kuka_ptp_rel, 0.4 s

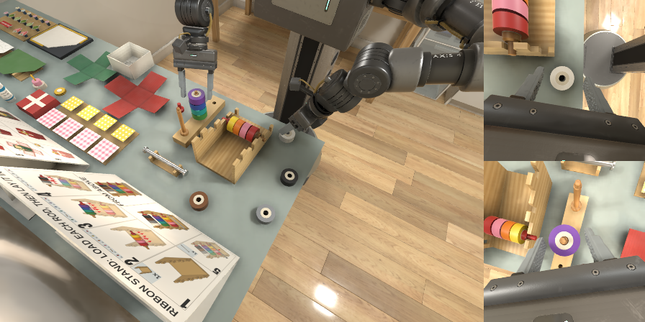R joints 113 23 -115 121 -54 -15 -26, 528 -104 943, 39 23 -89, 51 -86 0, 66. L joints 102 44 -115 127 -46 5 -106, 410 159 886, -6 -45 -89, -99 13 0, 66. Torso joints 681. Camera 903 304 1437, -45 -29 -84, -58 81 3

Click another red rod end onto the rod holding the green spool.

R: PTP_REL {A1 2.54, A2 3.36, A3 1.41, A4 1.60, A5 0.00, A6 5.00, A7 -5.64}
L: PTP_REL {A1 -4.35, A2 -0.66, A3 -0.89, A4 -1.86, A5 1.37, A6 -3.15, A7 -3.03}
